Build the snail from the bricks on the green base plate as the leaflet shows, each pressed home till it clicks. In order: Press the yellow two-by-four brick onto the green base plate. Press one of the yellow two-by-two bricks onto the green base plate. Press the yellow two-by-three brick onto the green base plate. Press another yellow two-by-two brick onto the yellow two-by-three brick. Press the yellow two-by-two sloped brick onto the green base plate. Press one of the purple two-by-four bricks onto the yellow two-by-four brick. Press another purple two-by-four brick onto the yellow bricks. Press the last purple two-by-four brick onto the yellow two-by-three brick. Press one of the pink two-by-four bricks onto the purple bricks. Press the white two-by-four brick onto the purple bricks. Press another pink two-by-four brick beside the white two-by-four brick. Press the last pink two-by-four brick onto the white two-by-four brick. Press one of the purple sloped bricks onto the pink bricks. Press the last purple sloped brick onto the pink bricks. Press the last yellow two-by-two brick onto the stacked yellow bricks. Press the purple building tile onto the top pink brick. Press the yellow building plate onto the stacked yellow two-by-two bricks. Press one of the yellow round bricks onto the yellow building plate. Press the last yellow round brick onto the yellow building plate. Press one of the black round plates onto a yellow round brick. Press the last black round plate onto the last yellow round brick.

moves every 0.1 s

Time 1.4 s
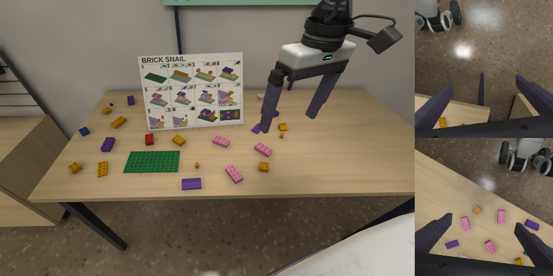C545 R550571339500600500407500462128e608492292 L379583273500600500407500462128e376511198 E478545

hold
L500500499
L500501497499500499500
L501502493498500498500
L502504488497500497500
L504505483496500495500
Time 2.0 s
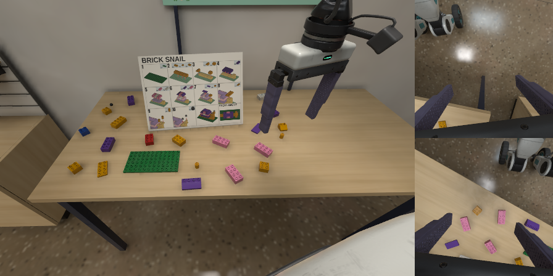C545 R550571339500600500407500462128e608492292 L379584270503600497407501462128e375513197 E478545

L506507479496500494500e499509490
L507509477495500493500e499510488
L509510476495500492500e499512489
L510512479496500491500e499513487
L509514487499501493500e499514488
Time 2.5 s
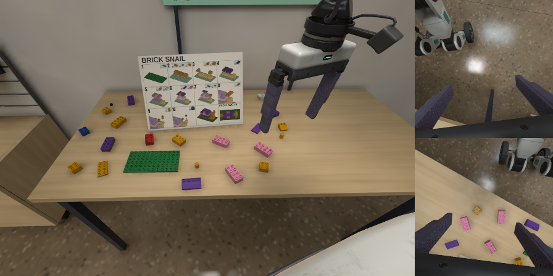C545 R550571339500600500407500462128e608492292 L383589258517598490408512462128e375519190 E478545

L506517499504500496500e499515490
L501519514510498500500e500513491
L496517526514498504500e500510494
L492512534516498506500e500506496
L490507538518497507500e501502497
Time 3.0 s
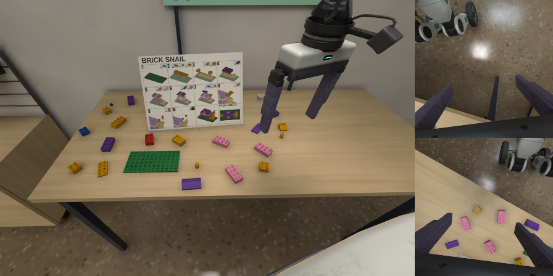C545 R550571339500600500407500462128e608492292 L383598267516598509409518463128e375525186 E478545

L489502541519497508500e501502495
L490497544521499508500e500504498
L491491546523500508500e501502497
L494485547524501508500e501501497
L499479547525502507500e501501497
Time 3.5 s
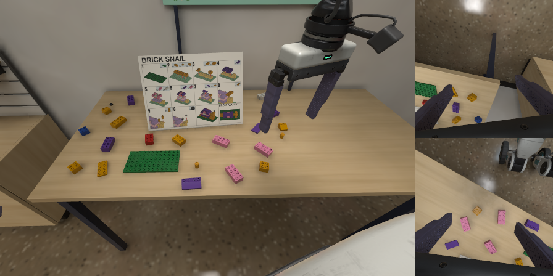C545 R550571339500600500407500462128e608492292 L379596288503591542407518468128e375525185 E478545

L504473546526504506500e501500497
L510467543527505505500e501501497
L516462540527507504500e500502497
L522458535528510504500e501500497
L526454529528513505500e502498497
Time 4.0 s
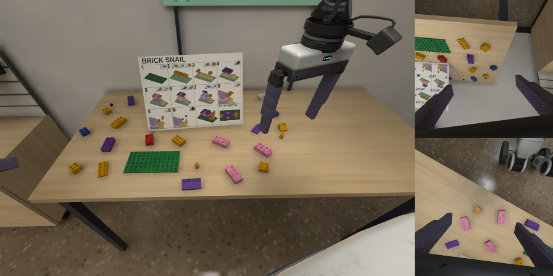C545 R550571339500600500407500462128e608492292 L384580311501560580403520487128e375526183 E478545

L530451521528515506500e502499497
L532450513528517509500e501501494
L533452504529520514500e501504494
L531458495528521521500
L531469487526521526500e501508493
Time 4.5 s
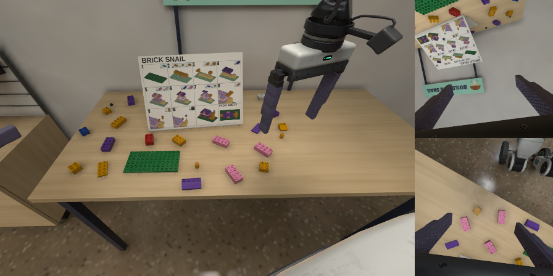C545 R550571339500600500407500462128e608492292 L402552317527512595405491529128e376525180 E478545

L530478484525520531500e500512495
L532488481524520534500e499515498
L536495479524520534500e499514500
L541498478525521534500e496517503
L545504475524522533500e496517506
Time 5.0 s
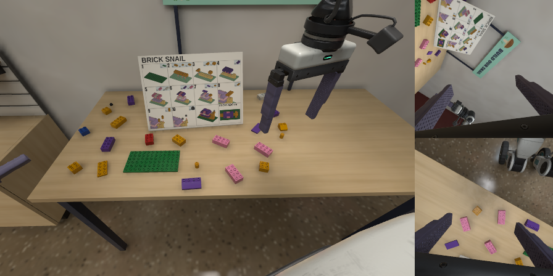C545 R550571339500600500407500462128e608492292 L421546307560498580447424538128e376533179 E478545

L547506473524523531500e496513509
L545514471524524530500
L541519470523524530500
L534524470522525530500e495512514
Re500498500 L528529471521525529500e495507516
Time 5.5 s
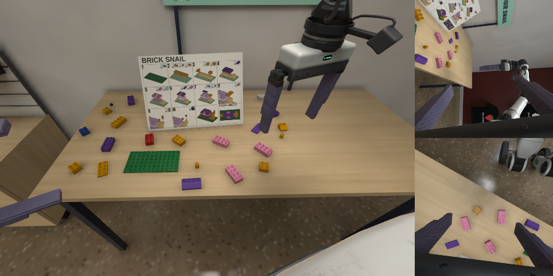C545 R550571339500600500407500462128e608492292 L444554291587514547513401506128e374540185 E478545

Re500500499 L520534473520525529500e495503517
L514539471521527531500e494501518
L505540474519527530500e495500518
L496538479516524528500e496498517
L488536484514522527500e496495516
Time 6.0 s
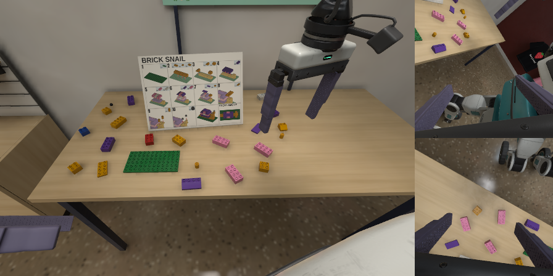C545 R550571339500600500407500462128e608492292 L449574277585550517552426457128e372540194 E478545

L482533487513522526500e496493515
L477530490511521525500e497493515
Re500500500 L472526493509519525500e498491514
L470522496508518524500e499490512
L468517498507517523500e500490513
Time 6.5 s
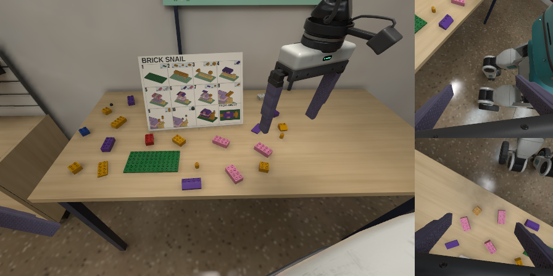C545 R550571339500600500407500462128e608492292 L436589272556583503555465424128e371536201 E478545

L466513499505515521500e500490510
L466510500504513520500e500491508
L468506502503512519500e500490509
L470503502502511517500e501488509
L472501503502509515500e501490506
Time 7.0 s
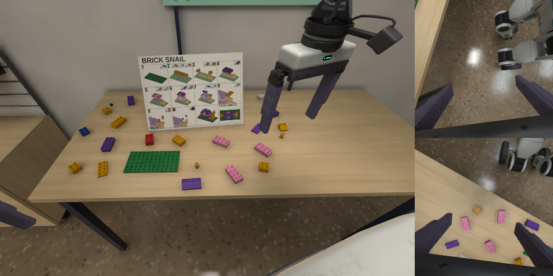C545 R550571339500600500407500462128e608492292 L418594273523597499541489410128e371530205 E478545

L475499503502507513500e501492504
L478498502501506511500
L482497502501505510500
L486497502501504508500
L490498501500503506500
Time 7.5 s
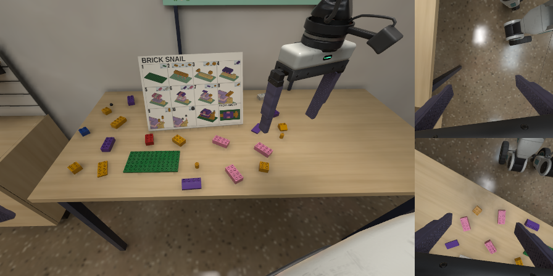C545 R550571339500600500407500462128e608492292 L408593274504600500533499406128e371528207 E478545

L494499500
hold
L499500500
hold
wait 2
R501500500
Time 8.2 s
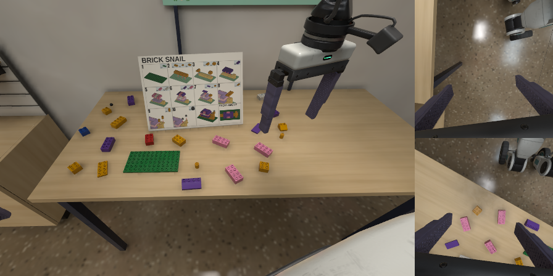C545 R550571339500600500407500462128e608492292 L405593274500600500531500405128e371527207 E478545

R504500500500502500500
R510500500500506500500
R515500500500509500500
R520500500501512501500
R523502499500514501500e521515488
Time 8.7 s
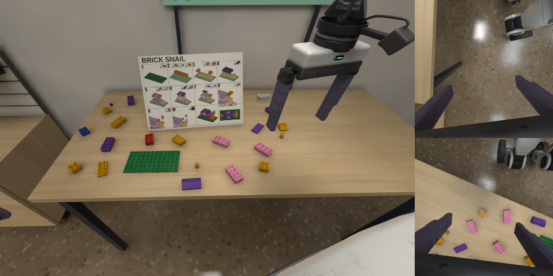C545 R556571339500600500404500472128e613494289 L405593274501600500531500405128e371527207 E478545

R525504496499517501500e521519488
R526507495499519501500e522522487 Le501496500
R524510493498519502500e522526487
R521514491497520502500e521530489
R516517490497520502500e519535492
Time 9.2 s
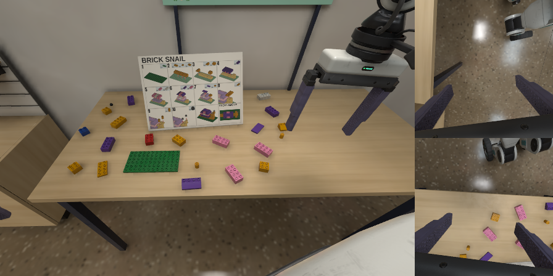C545 R570576336495600499401495510128e625509282 L405593274501600500531500405128e371526207 E478545

R510519490496519502500e516538496 L500500500500500501500
R503521490495517502500e511539501
R496523491495515502500e507540505
R489521492495513501500e502540511
R483519493496512500500e497540516
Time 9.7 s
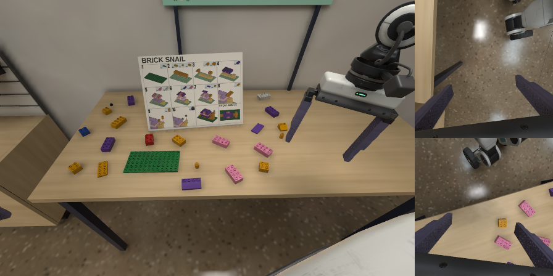C545 R570587331489599493409493541128e631530284 L405593274500600500531500405128e371526207 E478545

R479517494496510499500e493539519 Le501500500
R476513496498507499500e488534522
R472510499499506498500e483529527
R473508499500505497500e480524527
R475503501502504496500e481515525
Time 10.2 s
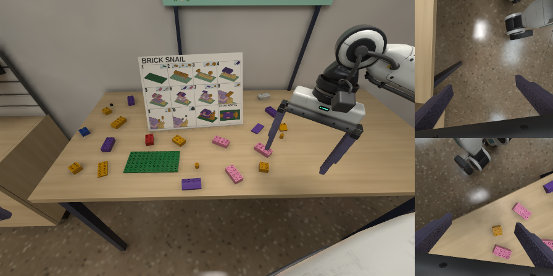C545 R557594329491599491416497554128e624548296 L405593274500600500531500405128e371527207 E478545

R477501501503503496500e480510524
R480499502504502496500e483507520
R483498502504501497500e484503517
R486497502503501497500e486500515
R489498501503501498500
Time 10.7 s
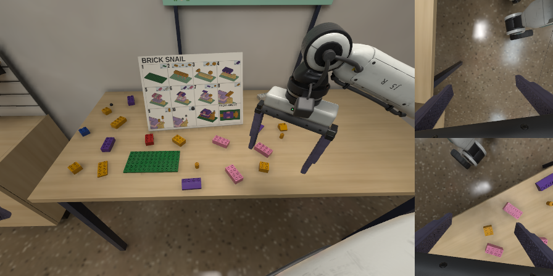C545 R547593330498600497418500557128e614551307 L405593274500600500531500405128e371526207 E478545

R492498501502501499500
R497499501501500499500
hold
R500500500
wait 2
B501500500
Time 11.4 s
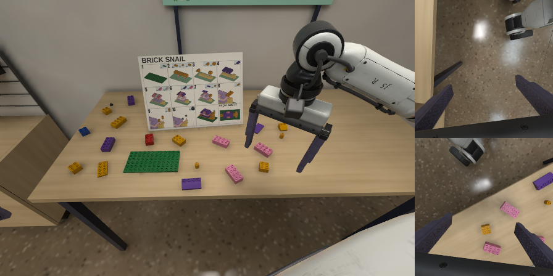C545 R544593330500600500418500558128e612551309 L405593274500600500531500405128e371526207 E478545

B508500502
B521500504
B534500506
B546500508
B554501510
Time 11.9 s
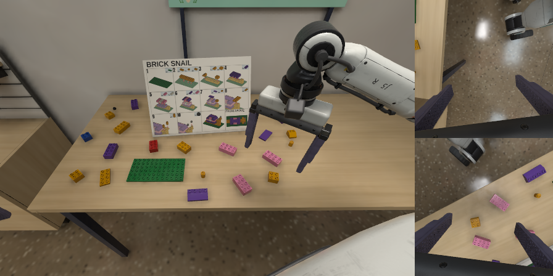C544 R544593330500600500418500558128e612551309 L405593274500600500531500405128e371527207 E478545

B560501511
B561501512
B559500511
B554500510
B546500509
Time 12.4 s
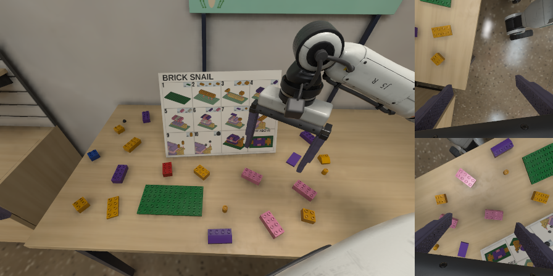C545 R544593330500600500418500558128e610551312 L405593274500600500531500405128e370526209 E478545

B536501507
B523501504
B510500501
B503500493
B505500479
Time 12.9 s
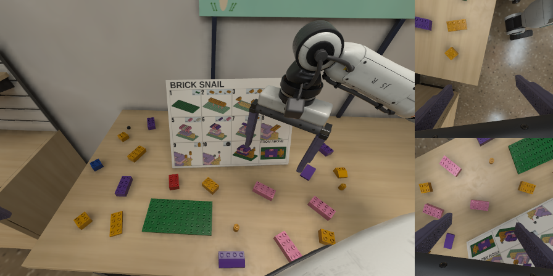C545 R544593330500600500418500558128e611551309 L405593274500600500531500405128e371526207 E478545

L500500501 B510499463
R500501501 B515499449
L501500502500501500500 B518499439
R501500500 B520499433
B521499432
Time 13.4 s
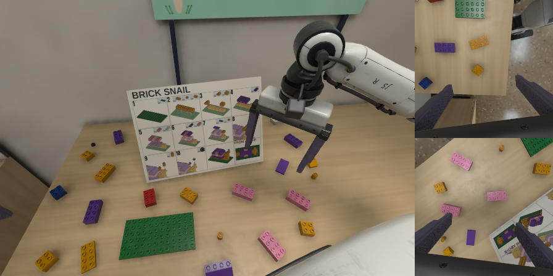C545 R545593330500600500418500558128e612551309 L405593274500600500530500405128e371526207 E478545

B520499434
B518499440
R500500499 B514499450
B510500463
B506500478
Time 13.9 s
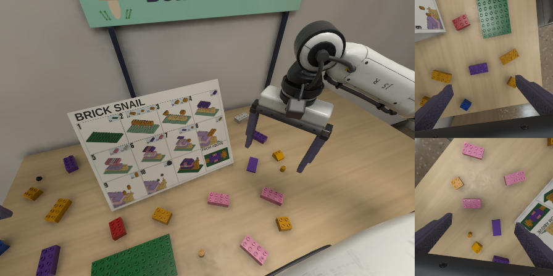C545 R545593330500600500418500558128e613551308 L405593274500600500530500405128e371526209 E478545

hold
R499500500 L499500499
hold
hold
hold
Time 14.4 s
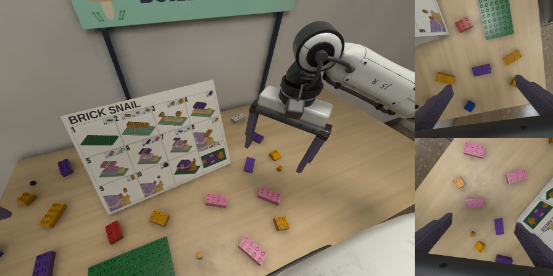C545 R544593330500600500418500558128e612551309 L405593274500600500530500405128e371527207 E478545

E501500
E514506
E541518
E568530
E580535
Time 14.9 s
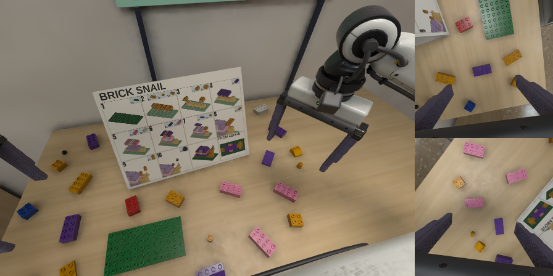C549 R561592322500600500430500572128e623550289 L414592292500600500512500401128e368525232 E489550

E569530
hold
hold
hold
hold
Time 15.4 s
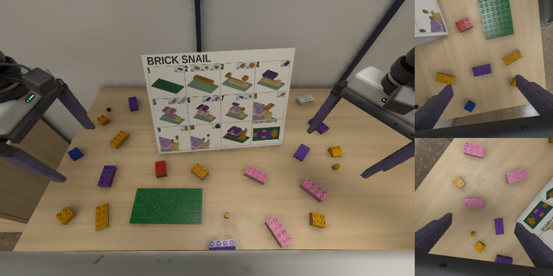C554 R576590310500600500445500584128e631549265 L426590309500600500493500400128e370524259 E500554

hold
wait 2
R500501493499497501460e504495494 L500501509500502500460
R499504486498493502460e508490487 L499505519500505500460
R498512481498488503460 L499515529500508500460
R498520478497484505500 L499526535500511500500
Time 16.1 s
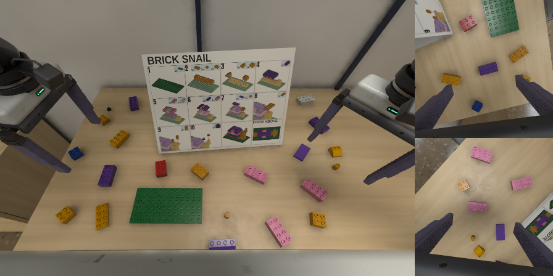C554 R576592306498600498439500579124e634546261 L426592315500600500488500401128e372524264 E500554

R499526476495483505460 L499533538500513500461
R498527476495483505462 L499535539501513500500
R498527476495483504500 L499536538501513500500
R499527476494482504500 L499536536501513500500
R499528477494482504500 L499534532501511500500e517510523
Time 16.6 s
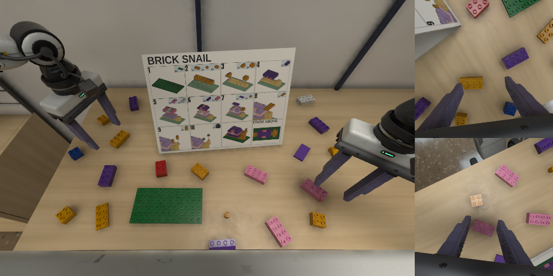C554 R575608291492599486415500552053e637546251 L426612337500600499462499407085e381529279 E500554

R499528478495483503500 L499529526502509500500e514508517
R500524480495485502500 L499521518502506500500
R500520484496488502500 L499515510501503500500
R500516489497492501500 L500507505
R500513492498495500500
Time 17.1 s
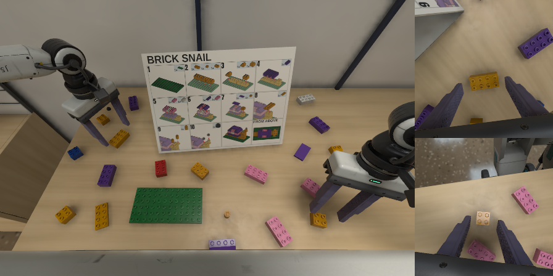C554 R575620281492597476404500529053e637548249 L425622345500600499453500411085e386532286 E500554

R500507497
hold
hold
R500500500 L499508499
L499515499500499500500
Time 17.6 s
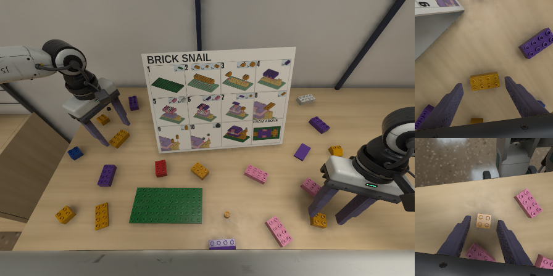C554 R575621281493597475404500527053e637549249 L425623345500600500454500411085e386533286 E500554

L499516499
L500513500
L500509500
L500505500
L500502500
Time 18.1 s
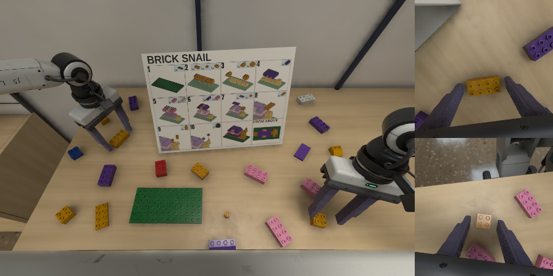C554 R575621281493597475404500527053e637549249 L425630345500600500454500411085e387535286 E500554

hold
L500500500500500500460
L500500500500500500460
L500500500500500500460
L500500500500500500460
L500500500500500500460
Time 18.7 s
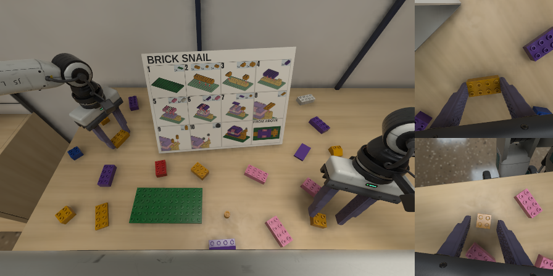C554 R575621281493597475404500527053e637549249 L425630345500600500454500411062e387535286 E500554

L500500500500500500490
L500500500500500500490
L500500500500500500490
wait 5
L501489499
L504478496500502500500
L513475488500508500500
L522479479500514500500
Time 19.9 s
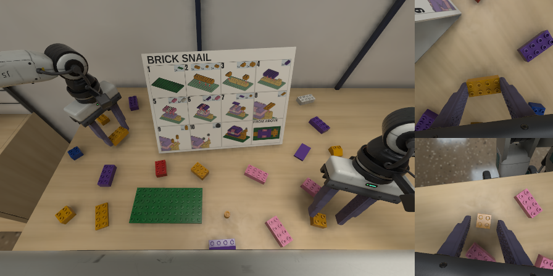C554 R575621281493597475404500527053e637549249 L428623343500600500450500414062e385532285 E500554

L528486472500517500500
L531493469499517500500
L532498469499517500500e504494504
L532501469499518500500
L532502469499518500500
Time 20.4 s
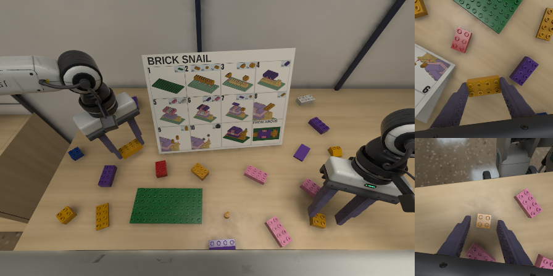C554 R575622281493597475404500527053e637549249 L444619326500600500424500435062e386530285 E500554

L532503469499518500500
L532502469500518500500
L532502469500518499500
L532502469499517499500
L532503469499517500500
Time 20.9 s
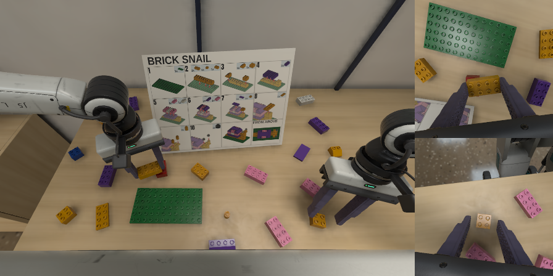C554 R575622281493597475404500527053e637549249 L462621310500600500407500464062e393531292 E500554

L532503469499518500500e524499518
L531503469500518500500
L528504472500516499500
L525505475499514499500
L520506480499510500500
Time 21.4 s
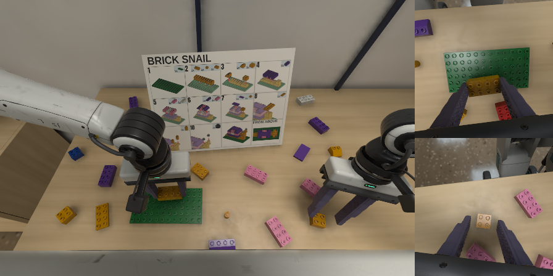C554 R575622281493597475404500527053e637549249 L477622295500600500400500492062e407532301 E500554

L515507486500506500500
L509506492
L503503497
hold
L500501500
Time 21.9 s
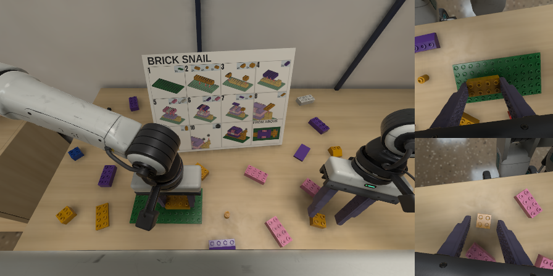C554 R575622281493597475404500527053e637549249 L482625290500600500400500500062e413534303 E500554

hold
hold
R499508499500499500500 L500504501
R499515497500498500500 L499508501
R499515497 L499507500500501500500
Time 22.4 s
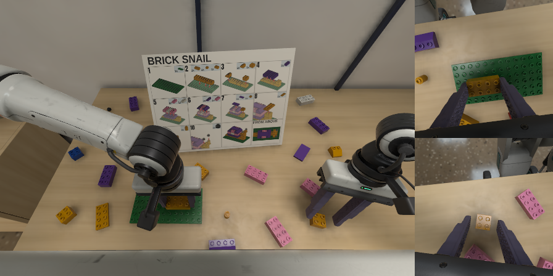C554 R575625280493597475403500526053e637550249 L482627290500600500400500500062e413535303 E500554

R500512498 L500504500
R500508499 L500502499
R500505499500500500460
R500503500500500500460 L500501500
R500501500500500500460 L501501501
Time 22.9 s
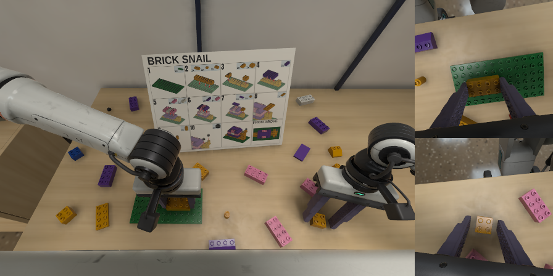C554 R575630279494597475403500525053e636551249 L482628290500600500400500501062e413536304 E500554

L500501501
L499501501
R500500500500500500467 L498501500
L499502499
L500505500
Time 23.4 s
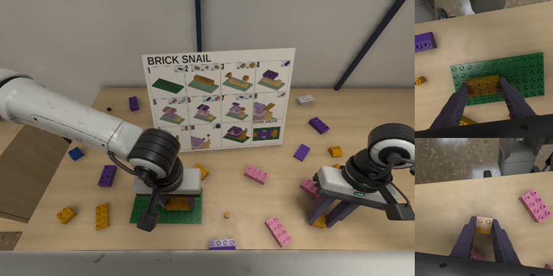C554 R575630279493597475403500525030e636551249 L482628290500600500400500501062e413536303 E500554

L500510500
L500514500
L500516500
L500516500
hold
